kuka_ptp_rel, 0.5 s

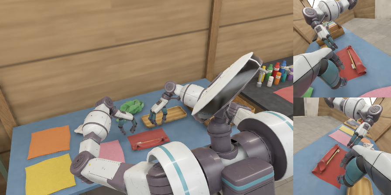R joints 83 29 -58 71 95 -80 -56, 784 -93 890, -12 0 -99, 0 100 0, 31, tips 22 32 153, 30 83 155, 6 83 154. L joints 80 30 -52 70 92 -84 -59, 786 129 890, -12 0 -99, -1 100 0, 31, tips 21 -32 153, 30 -83 154, 6 -84 155. Torso joints 480. Base. Camera -342 420 1898, 78 -30 -55, -38 -92 -4

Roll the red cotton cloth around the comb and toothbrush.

R: PTP_REL {A1 -0.35, A2 0.81, A3 0.13, A4 1.72, A5 -0.91, A6 1.17, A7 -0.02}
R: GRIP(30.7)
L: PTP_REL {A1 -0.06, A2 1.09, A3 -0.60, A4 1.58, A5 0.11, A6 1.50, A7 -0.12}
L: GRIP(31.0)
